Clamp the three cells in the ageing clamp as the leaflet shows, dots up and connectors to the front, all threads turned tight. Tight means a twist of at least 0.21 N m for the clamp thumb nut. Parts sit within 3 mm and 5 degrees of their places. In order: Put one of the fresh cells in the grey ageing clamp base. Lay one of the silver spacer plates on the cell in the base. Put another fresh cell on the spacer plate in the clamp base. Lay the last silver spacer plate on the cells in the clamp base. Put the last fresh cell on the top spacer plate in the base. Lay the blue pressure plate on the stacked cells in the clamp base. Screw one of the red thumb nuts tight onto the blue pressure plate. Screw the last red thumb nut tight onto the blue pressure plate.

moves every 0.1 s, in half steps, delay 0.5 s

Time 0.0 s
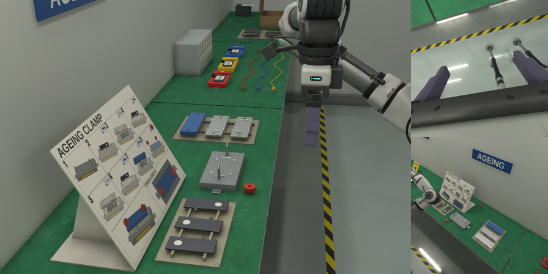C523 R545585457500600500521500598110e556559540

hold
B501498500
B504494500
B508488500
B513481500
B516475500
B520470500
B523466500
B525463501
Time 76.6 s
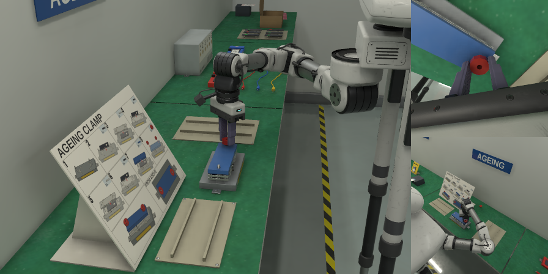C523 R512645580500600500465500594030e568601650

R501502499500622500500
R501502499500620500500
R501502499500620500500
R501502499500622500500
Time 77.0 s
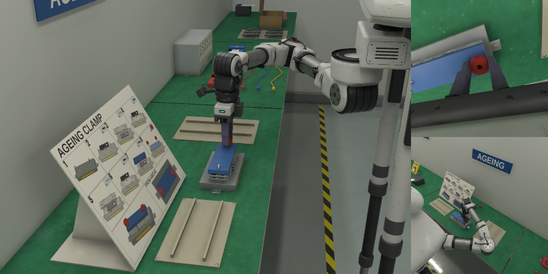C523 R512645580500600500549500587030e569595650

R501502499500622500500
R501502499500622500500
R501502499500622500500
R501502499500622500500
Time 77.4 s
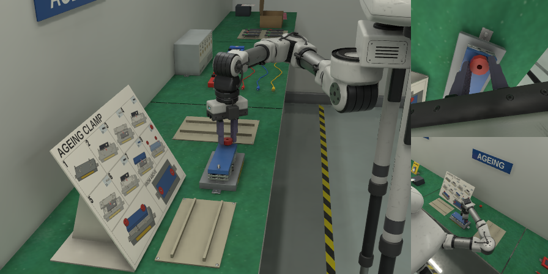C523 R512645580500600500598500519030e569591650

R501502499500622500500
R501502499499622499500e506472494
R501502499499622499500
R501502499499620499500
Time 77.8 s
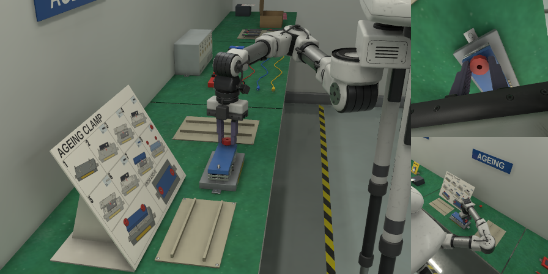C523 R512645580500600500570500429030e571584649

R501502499499620499500e506472491
R501502499500622500500e500504500
R501502499500622500500
R501502499499622499500e499508501
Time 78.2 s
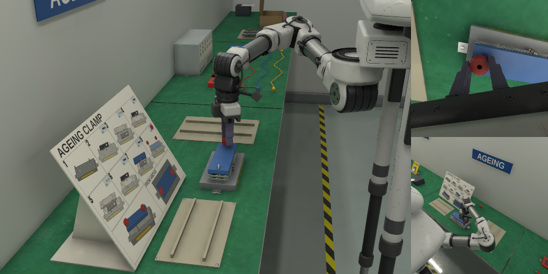C523 R512645580500600500502500400030e572577648

R501502499499622499500e499510504
R501502499499614499510
R501502499499574499508
hold
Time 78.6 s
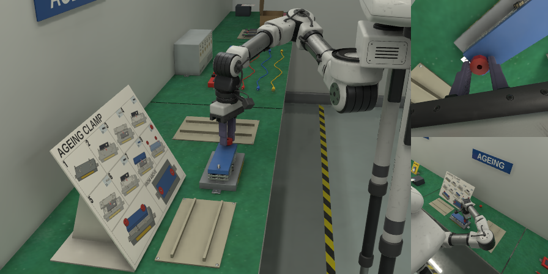C523 R512645580499600500418500442030e572574647

hold
hold
hold
R499500501500492500500
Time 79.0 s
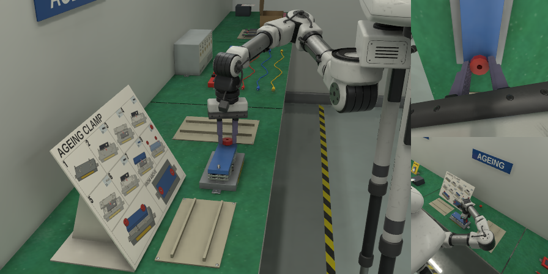C523 R512645580499600500400499509030e572573646

R499500501500454500500
R500500500500412500500e496534510
R500500500500388500500
R500500500500382500500
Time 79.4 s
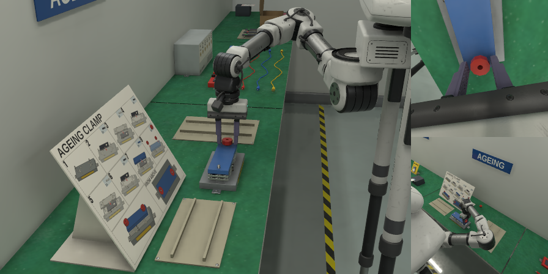C523 R512646580500600500401500515038e572573646

R500500500500382500500
R500500500499382501500
R500500500499384501500
R500500500500384503500
